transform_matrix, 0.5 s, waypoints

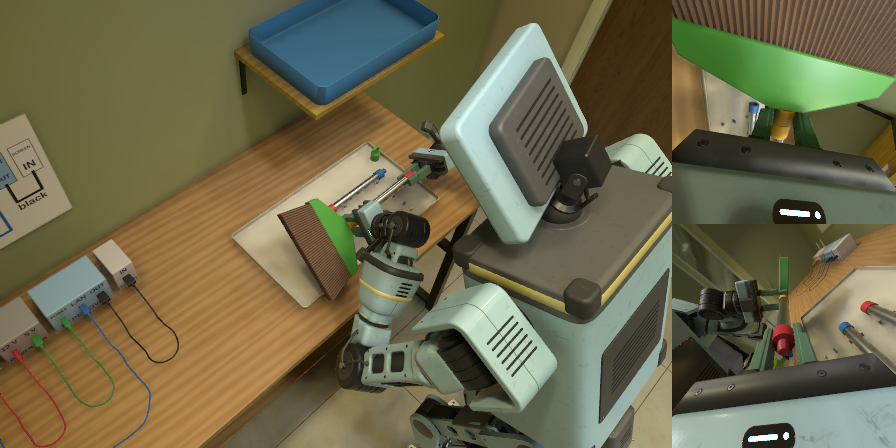R 482 -127 162, 2 100 1, 83 -1 -55, 26. L 484 82 161, 74 1 -67, 67 0 74, 26. Base. Camera -15 726 1285, 38 -45 -81, -71 -71 6
right matrix: 0.551 0.834 0.018 0.482 -0.017 -0.010 1.000 -0.127 0.834 -0.552 0.008 0.162; gripper: 0.026
left matrix: -0.004 0.668 0.745 0.484 1.000 -0.001 0.006 0.082 0.005 0.745 -0.668 0.161; gripper: 0.026
base: 0.000 0.000 0.000

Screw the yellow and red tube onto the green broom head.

right matrix: 0.619 0.785 0.019 0.482 -0.017 -0.010 1.000 -0.128 0.785 -0.619 0.007 0.162; gripper: 0.048
left matrix: 0.002 0.667 0.745 0.484 1.000 -0.010 0.006 0.081 0.011 0.745 -0.667 0.162; gripper: 0.000
